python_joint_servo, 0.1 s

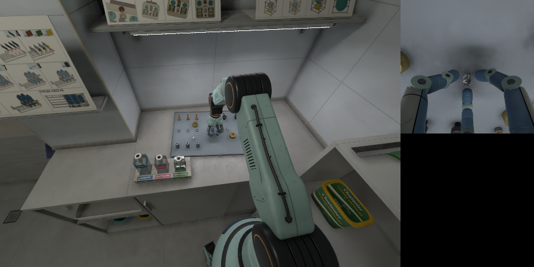R joints 12 54 77 1 45 -61, 583 -123 849, -1 0 -100, 67 74 -1, 30, tips 0 -23 147, 20 11 146, -20 12 146. Torso joints 312. Base. Camera 42 181 1561, 61 -24 -76, -37 -93 0
arm.servo_j([0.203, 0.945, 1.335, 0.024, 0.788, -1.057])
arm.gripper.move(0.030)
arm.move_thumb(0.000, -0.023, 0.147)
arm.move_index(0.020, 0.011, 0.146)
arm.move_middle(-0.020, 0.012, 0.146)
torso.move(0.312)
base.move(0.000, 0.000, 0.000)

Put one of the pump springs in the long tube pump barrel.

arm.servo_j([0.203, 0.944, 1.338, 0.024, 0.785, -1.057])
arm.gripper.move(0.028)
arm.move_thumb(0.000, -0.021, 0.147)
arm.move_index(0.018, 0.010, 0.146)
arm.move_middle(-0.018, 0.010, 0.147)
